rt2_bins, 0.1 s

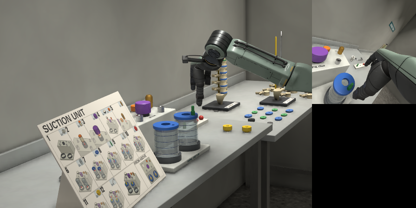R 478 -123 213, 21 -21 -95, 43 -86 29, 65, tips 19 -2 149, 20 111 151, 8 52 90, -14 48 80. Base. Camera -27 1564 568, 35 -91 -22, -93 -35 -4

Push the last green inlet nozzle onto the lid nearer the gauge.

0 130 114 126 130 129 133 134 128 131 128 128 125 128 128 128 128 128 128 128 128 128 128
